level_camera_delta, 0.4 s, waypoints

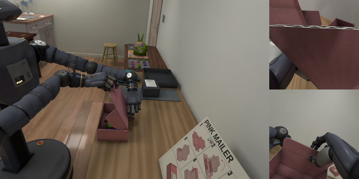R -75 395 693, 63 72 29, 75 -66 2, 23, tips 15 29 124, 23 67 125, 6 67 125, -10 40 66, -21 39 60. L 29 582 726, 11 96 -26, -3 26 96, 60, tips 15 -9 124, 24 -84 125, 6 -84 125, -10 -40 66, -22 -39 60. Base. Camera 1428, 4 50 87, 100 -8 0

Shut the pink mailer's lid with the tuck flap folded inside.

R500500500500500500491t500504501i500494500m500494500r500500500l500500500 L500500500500500500501t500500500i500500500m500500500r500500499l500500500 B500500500
